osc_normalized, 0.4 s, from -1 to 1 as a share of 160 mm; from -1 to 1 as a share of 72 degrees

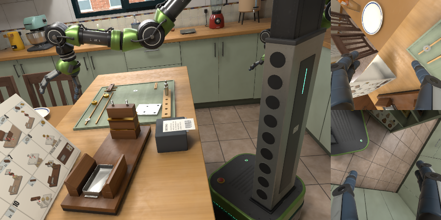R 151 -223 856, 42 -2 -91, 91 -4 42, 126, tips 0 -75 146, 12 74 147, -12 74 147. L 410 820 1048, 11 53 -84, -4 -84 -54, 117, tips 0 68 145, 12 -66 146, -12 -66 147. Base. Camera -565 978 1386, 73 -50 -47, -61 -78 -11

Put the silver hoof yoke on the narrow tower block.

[0.000, 0.000, 0.000, 0.000, 0.000, 0.000, -1.00, 0.000, 0.000, 0.000, 0.000, 0.000, 0.000, 0.000, 0.000, 0.000, 0.255, -0.258, -0.068, 0.037, 0.063, -0.377, -0.87, 0.000, 0.000, 0.000, 0.000, 0.000, 0.000, 0.000, 0.000, 0.000, 0.000, 0.000, 0.000]
